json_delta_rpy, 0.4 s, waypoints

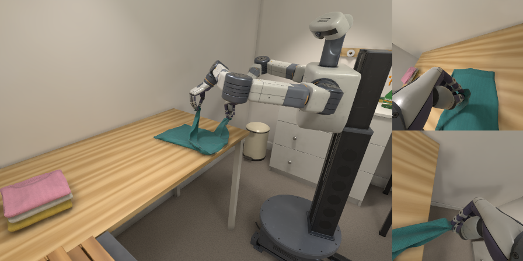R 511 -156 804, 0 0 -100, 71 -70 0, 0, tips 13 39 125, 22 50 126, 3 49 126, -12 47 121, -27 49 109. L 625 107 937, 0 0 -100, -92 -38 0, 0, tips 15 -39 125, 22 -53 126, 2 -49 126, -12 -46 122, -28 -49 109. Base. Camera 232 1142 1315, 33 -85 -42, -93 -36 1

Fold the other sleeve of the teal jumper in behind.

{"right": {"position": {"x": -0.1, "y": -0.2, "z": -0.1}, "grip": 0.01, "thumb": {"thumb_x": 6.1, "thumb_y": 36.3, "thumb_z": -19.2}, "index": {"index_x": -4.1, "index_y": -21.4, "index_z": -10.1}, "middle": {"middle_x": 1.5, "middle_y": -10.2, "middle_z": -5.8}, "ring": {"ring_x": 0.0, "ring_y": -0.1, "ring_z": 0.0}, "little": {"little_x": 0.1, "little_y": 0.0, "little_z": 0.0}}, "left": {"position": {"x": -4.0, "y": -9.6, "z": -12.0}, "rotation": {"roll": -0.1, "pitch": 0.2, "yaw": -0.9}, "thumb": {"thumb_x": 4.2, "thumb_y": -35.4, "thumb_z": -18.5}, "index": {"index_x": -2.1, "index_y": 20.2, "index_z": -9.5}, "middle": {"middle_x": 3.6, "middle_y": 11.7, "middle_z": -6.3}, "little": {"little_x": 0.1, "little_y": 0.0, "little_z": 0.0}}}
